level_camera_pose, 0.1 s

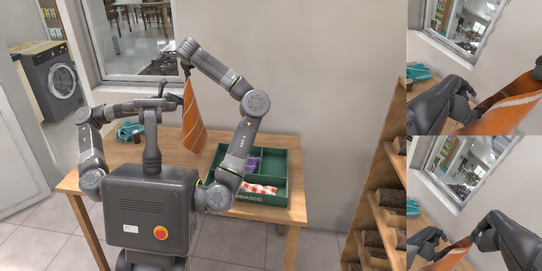R -94 417 1156, -2 94 34, -6 -34 94, 0, tips 8 51 119, 19 39 120, 7 45 63, -10 43 56, -22 42 51. L -124 556 1184, 79 45 41, 46 0 -89, 17, tips 15 -24 125, 15 -70 125, 6 -43 75, -10 -40 66, -22 -39 60. Base. Camera 1605, -3 53 85, 100 6 0
R476604539498594534494466594000t500500500i500500500m500500500r500500500l500500500 L469639546579545541546500411017t500500500i500500500m500500500r500500500l500500500 B500500500

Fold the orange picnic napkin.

Rt508507498i501495497m500500501l500500501 L468647546578548541547500412017m500500499
